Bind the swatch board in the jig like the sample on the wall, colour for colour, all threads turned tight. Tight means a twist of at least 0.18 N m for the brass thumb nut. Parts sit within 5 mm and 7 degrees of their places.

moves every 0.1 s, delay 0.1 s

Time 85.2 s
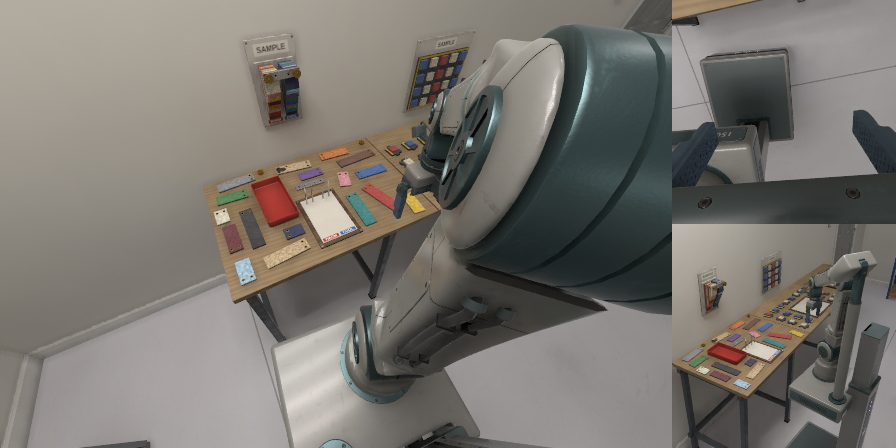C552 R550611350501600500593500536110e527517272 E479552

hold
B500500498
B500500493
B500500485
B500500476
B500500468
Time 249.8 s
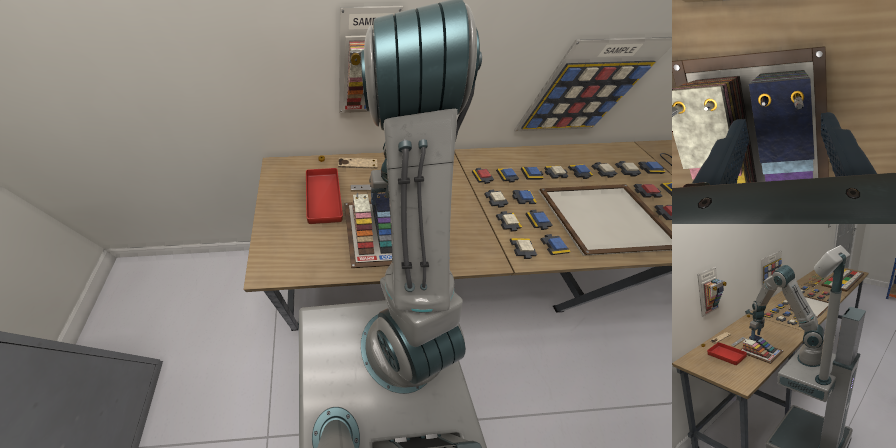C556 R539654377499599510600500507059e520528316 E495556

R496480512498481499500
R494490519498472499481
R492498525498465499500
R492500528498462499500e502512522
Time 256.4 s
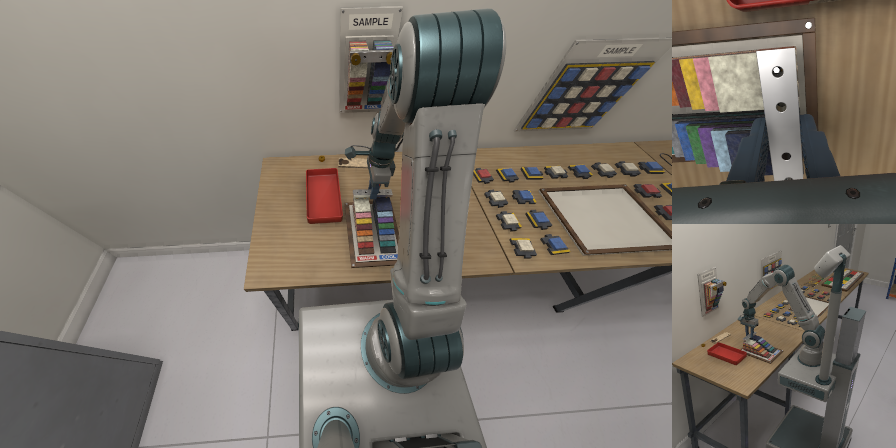C556 R530652383495600494493505600025e529531323 E495556

R500506501505500495512
R500503501505500496500
hold
hold
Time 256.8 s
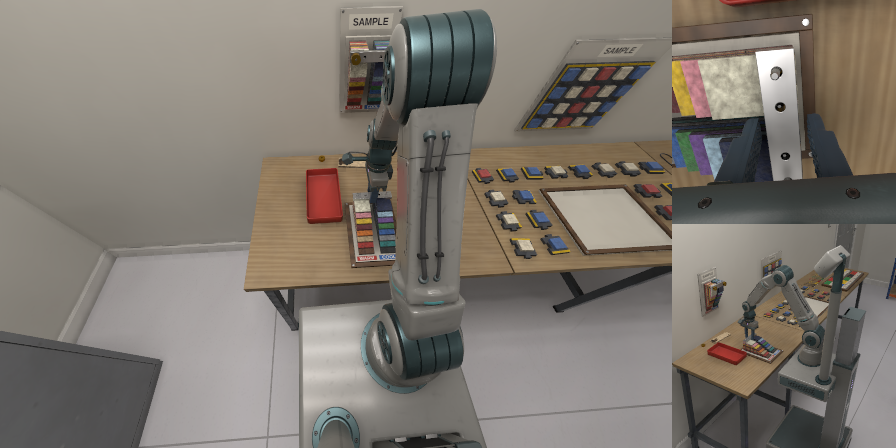C556 R530655383500600500493500600037e527531323 E495556

hold
hold
R498495500500501500500e496499497
R496489502500503501500e495497494
R492480504500506501500
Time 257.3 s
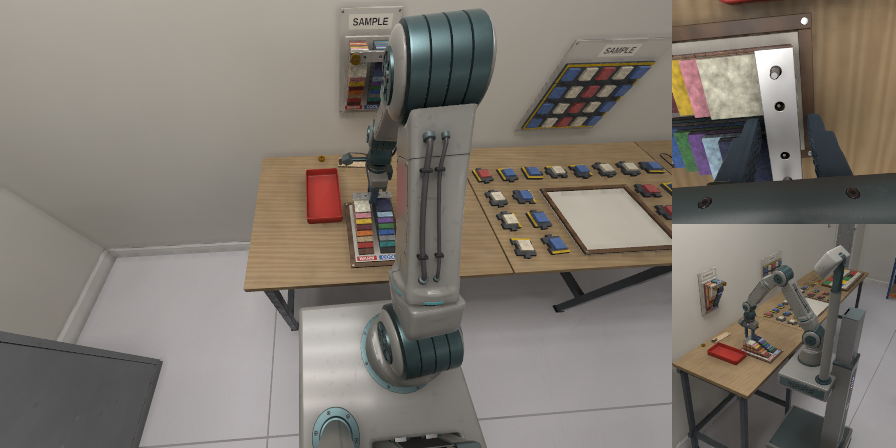C556 R529654383500600500494500600037e526531322 E495556

R490474506500510501500
R486473508500512501500
R483477511500514502505
R482485514500514502500
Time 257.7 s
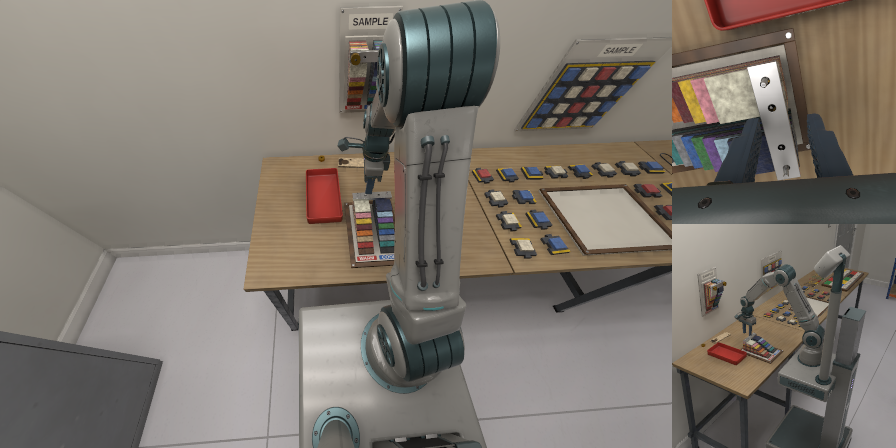C556 R525645385499600500507500600037e524528318 E495556

R482493515500515502500
R481498516500515502500
R481499518500514502500
R480500521501514502500
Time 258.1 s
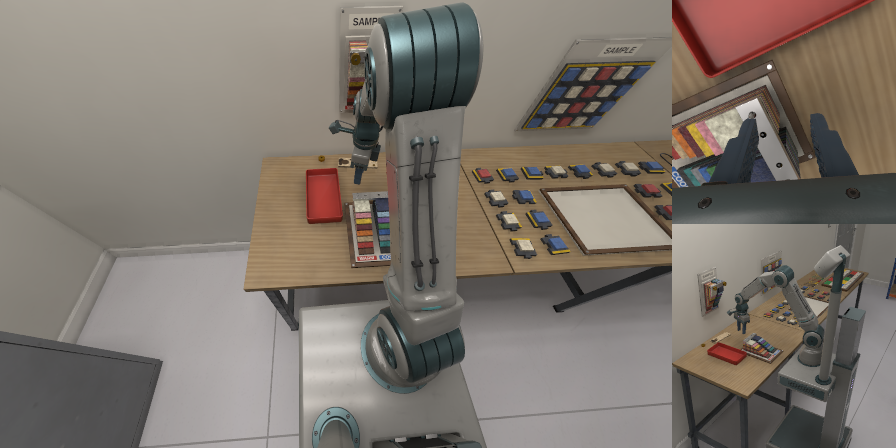C556 R518640391496600501528500596042e521530319 E495556

R480500524501515502500
R481500526501515501500
R481500529501514501500
R481500531501514502500
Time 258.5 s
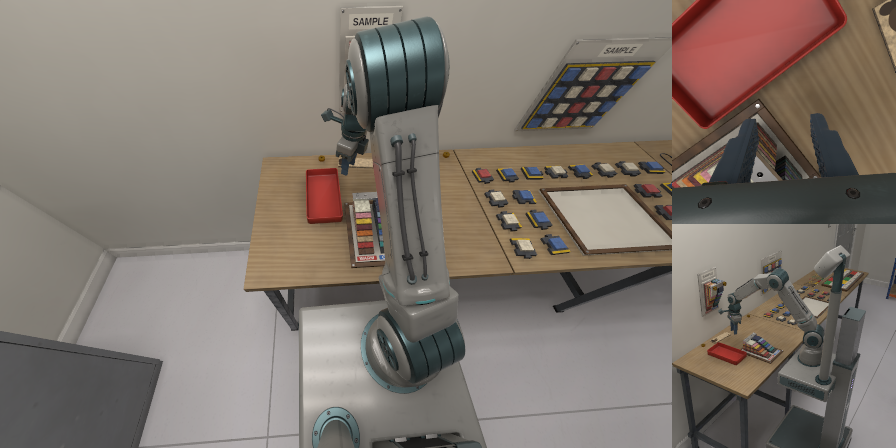C556 R509640401494600503548500588042e516534325 E495556

R480501534501515502500
R480502536501515502500
R479505538502514501500
R480511541502514501500e483533525
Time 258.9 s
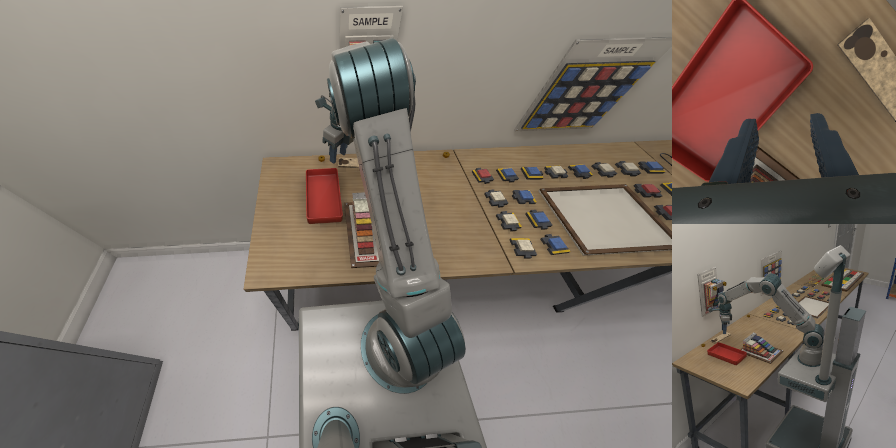C556 R501641415493600505565500576042e511543333 E495556

R480517542501515501500e483540529
R480526544501515502500e486547531
R481530543502514501500e490551531
R484530537502512501500
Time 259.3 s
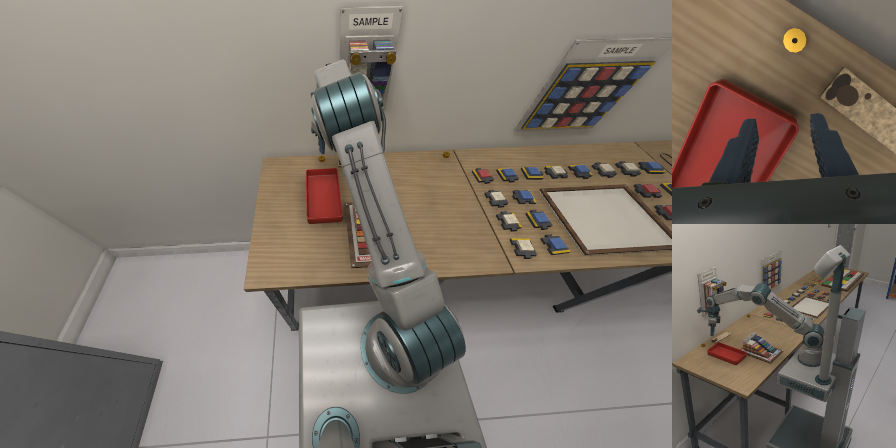C556 R492650435493599509582500558042e503565348 E495556

R487526531502511501500
R492518522502508501500
R496511513501505500500
R498504506501502500500
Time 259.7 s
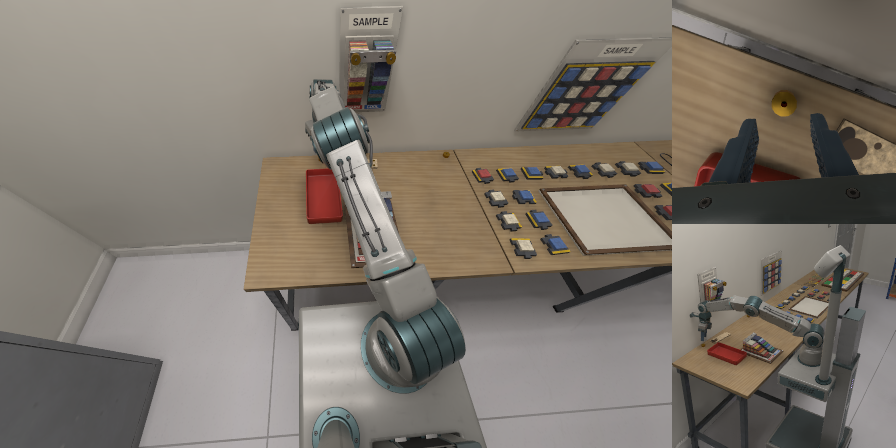C556 R487659446494599511588500547042e503578354 E495556

hold
hold
hold
R500509499
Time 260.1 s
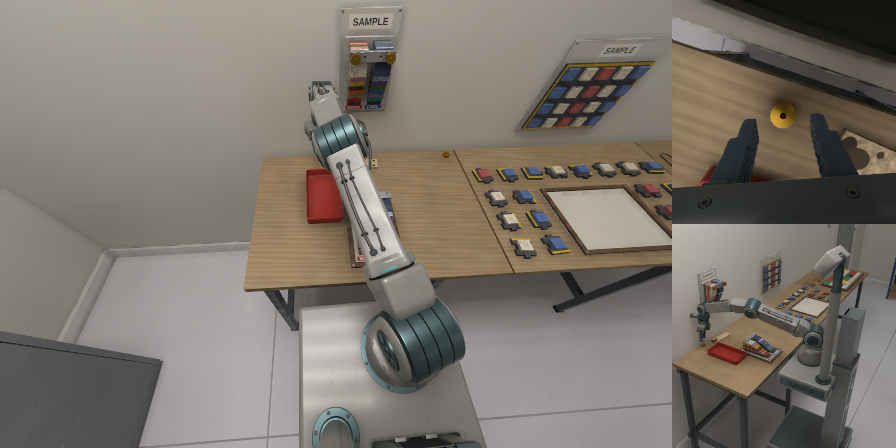C556 R487660447494599512589500545042e503581355 E495556

R500518499
R500524499
R500522500
R500518499
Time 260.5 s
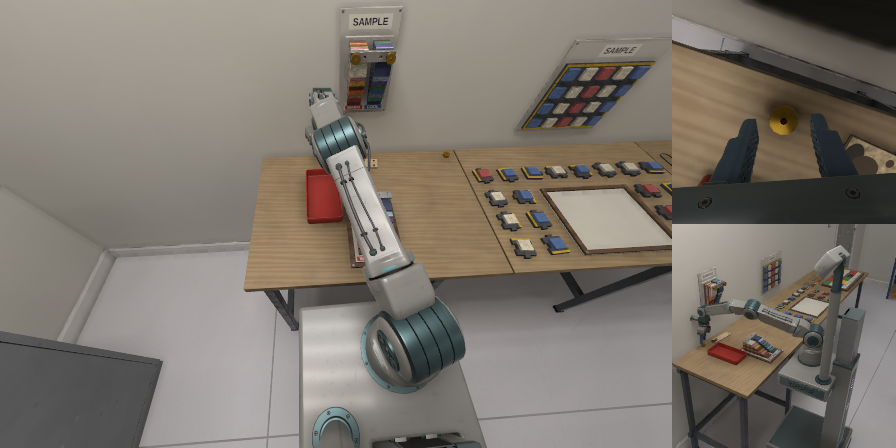C556 R486666447494599512589500545042e502583356 E495556

R500513500
R500508500
R500505500
hold
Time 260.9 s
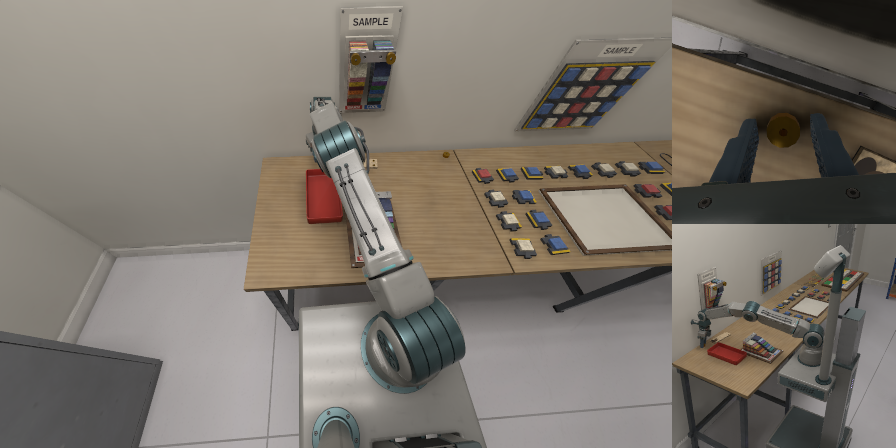C556 R486672447494599512589499545042e502586357 E495556

hold
R500499500500500500460
R500499500500500500460
R500500500500500500460
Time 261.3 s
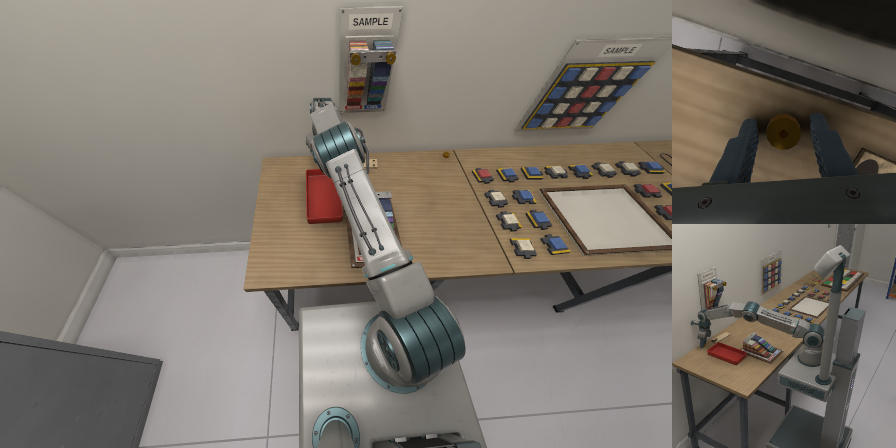C556 R486672447494599512589500545026e502586357 E495556

hold
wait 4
R502496497
R504491493500501500500
R506482487500503500500
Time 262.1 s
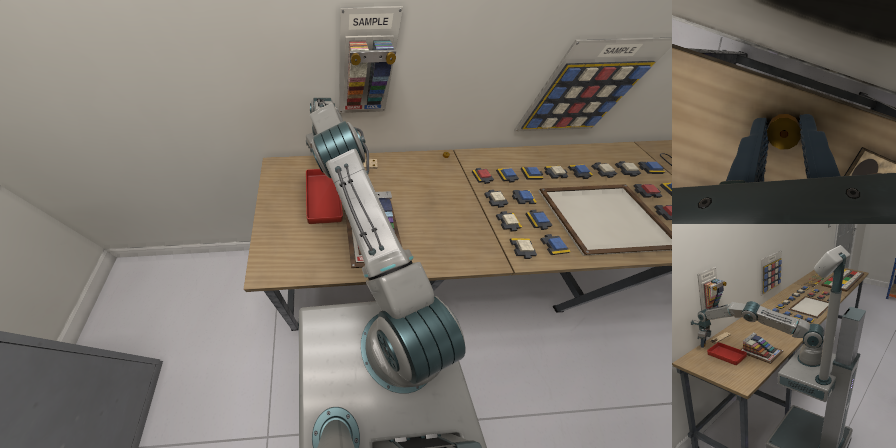C556 R487672446494599512589500545025e502585357 E495556

R509474481500504500500
R513468474500505500500
R516464468500506500500
R518463465500506500500e499451469
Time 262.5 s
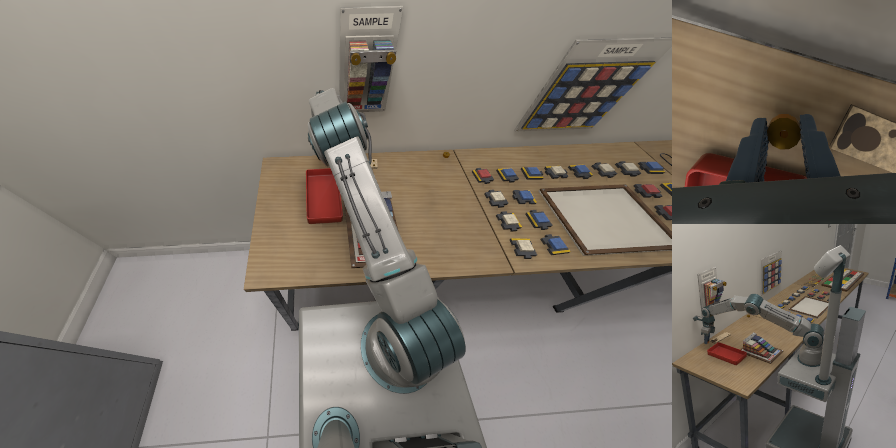C556 R491661437495599513592500539025e502564347 E495556

R518464463499506500500
R518469463499507500500
R518473463499507499500
R519481463500506499500
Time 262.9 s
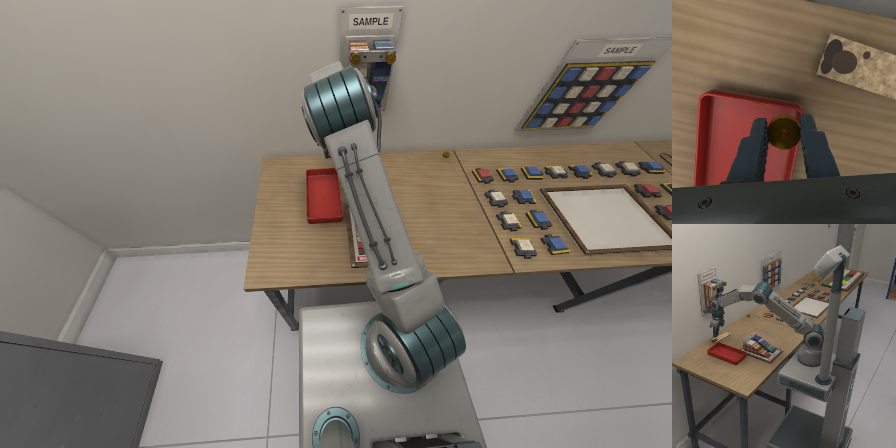C556 R497648424496599513595500532025e502550337 E495556

R518489463500506500500
R519496463499506500500
R518499463499506500500
R518500464500506500500
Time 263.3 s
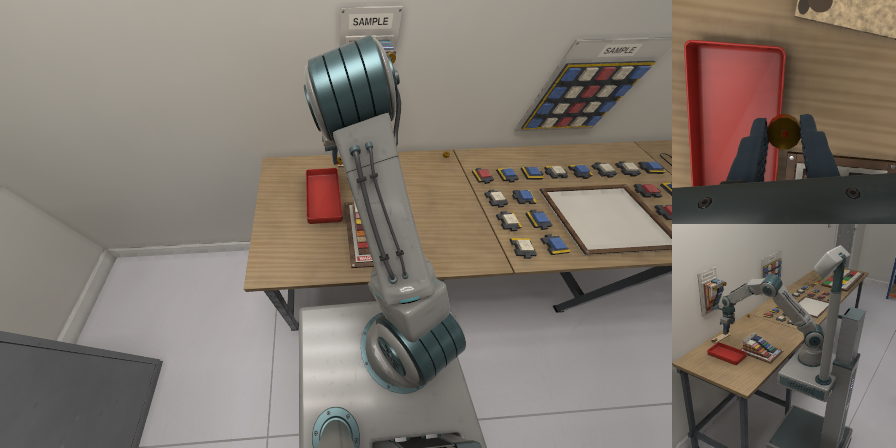C556 R505642408497599514597499523025e505538325 E495556

R518499464500507500500
R517500465499507500500
R516501466499506499500e505487479
R514504471499505499500e503490484
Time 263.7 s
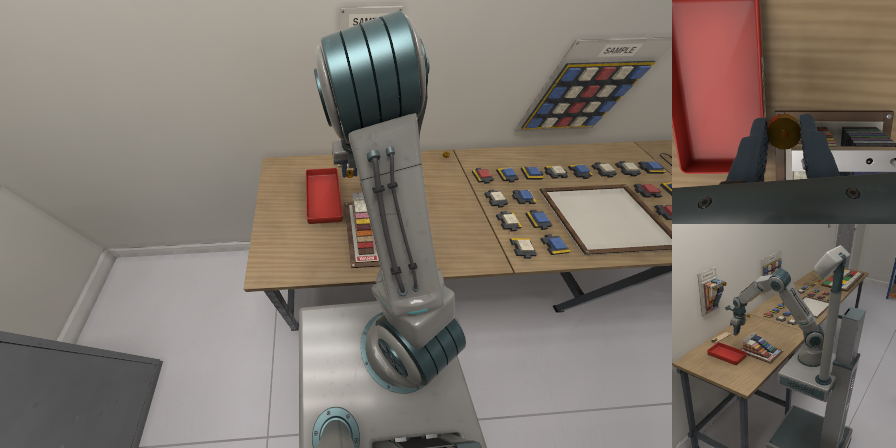C556 R513642391499599514599500512025e510529313 E495556

R511507477500504500500e503494490
R508509485500503500500
R505508491500502500500
R502504496
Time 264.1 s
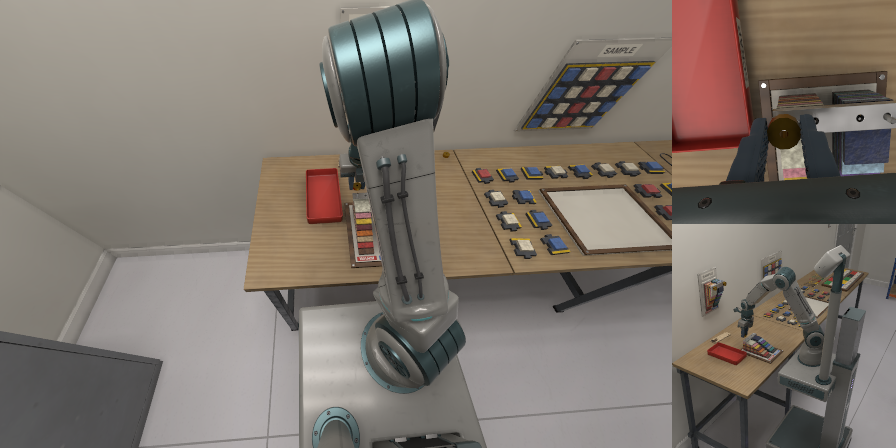C556 R517645383500599514600499508025e511527310 E495556

hold
hold
R500502500
R500505500
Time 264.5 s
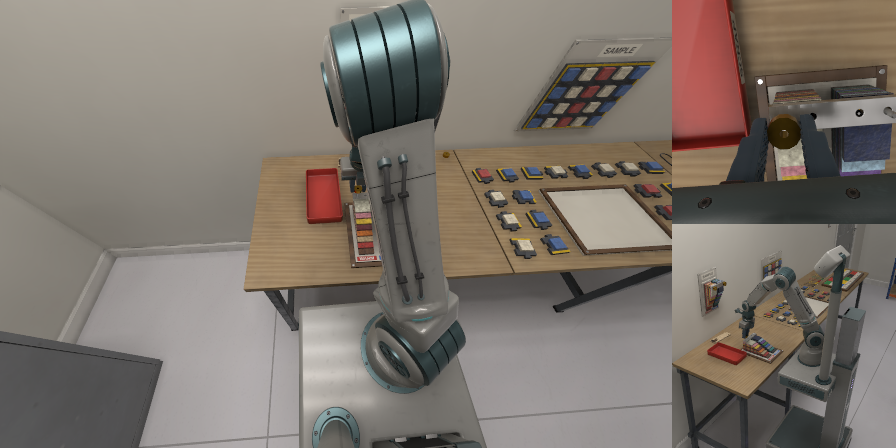C556 R518646382500599514600499507025e511527310 E495556

R500506500
R500505500
R500505500
R500504500
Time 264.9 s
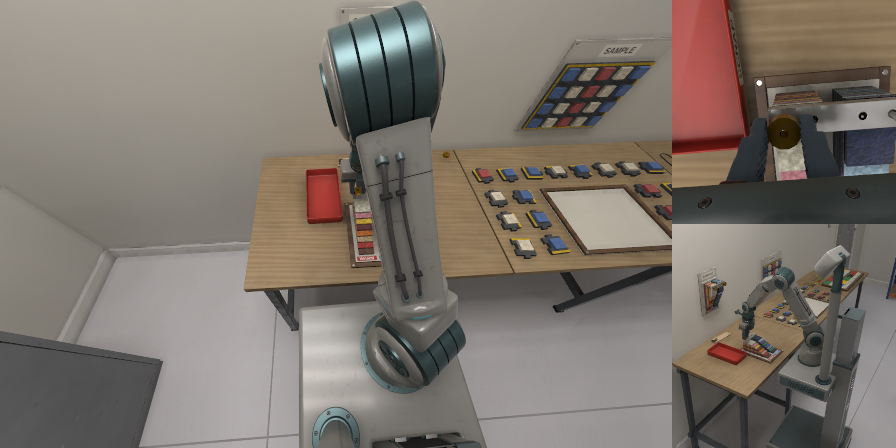C556 R518649382500599514600499507025e510528312 E495556

R500502500
hold
hold
R500502500
R500504500
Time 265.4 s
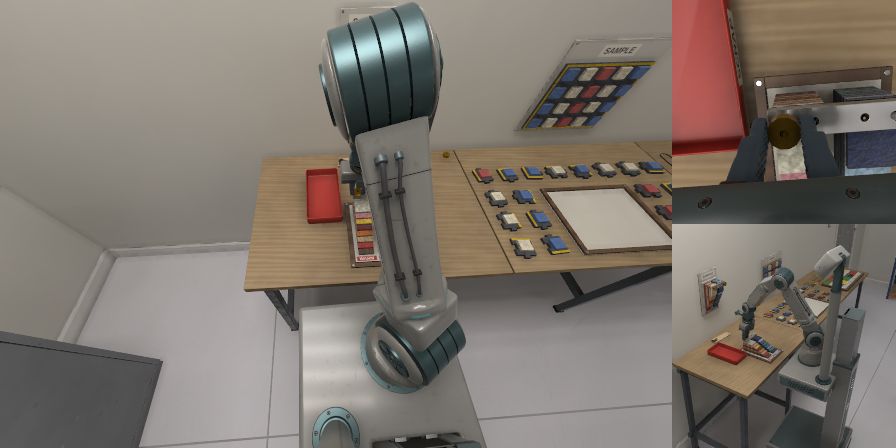C556 R518649382500599514600499507025e510528312 E495556

hold
R500502500500500500515
hold
hold
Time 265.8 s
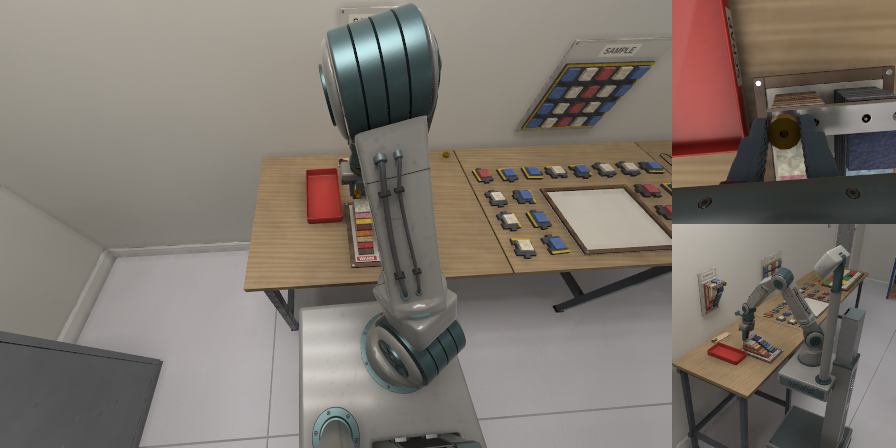C556 R518650382500599514600499507040e510529313 E495556

hold
hold
hold
R501498499496500500500
R501497499492500499500
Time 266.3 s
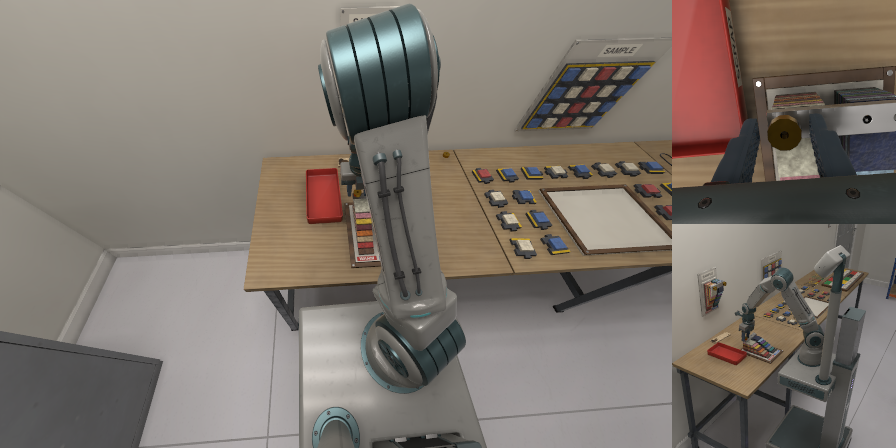C556 R518651382500599514600499507040e510529313 E495556

R500500500490500499500
R500503500491500500500
R500503499494500500500
hold
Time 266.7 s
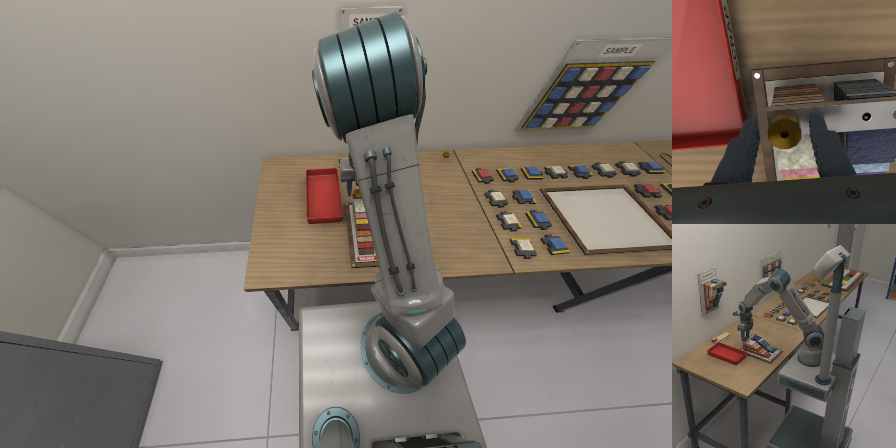C556 R518651382501600502600499507040e509532317 E495556

hold
hold
hold
R500500500500497500500
R500500500500483500500
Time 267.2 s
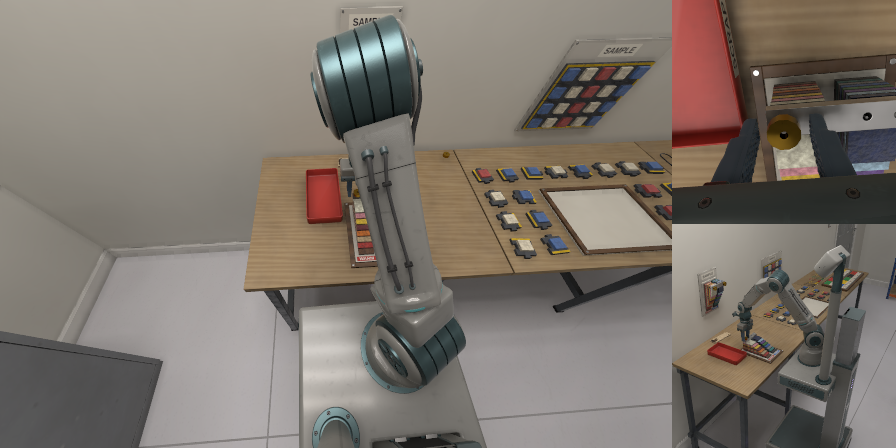C556 R518651382501600500600499507040e508532318 E495556

R500500500500467500500
R501500500500453500500
R500500500500445500500
R500500500500441500500
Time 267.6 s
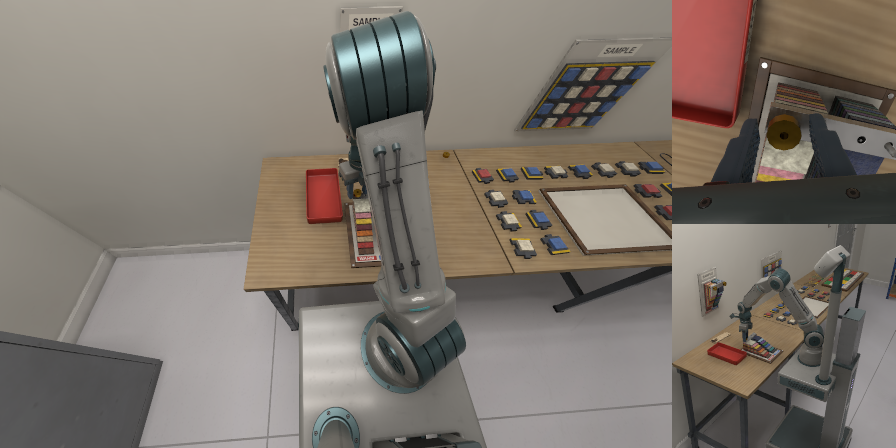C556 R518651382501600500583500556040e514531318 E495556

R500500500500440500500
R500500500500440500500e515498501
R500499500500440500500
R500500500500440500500
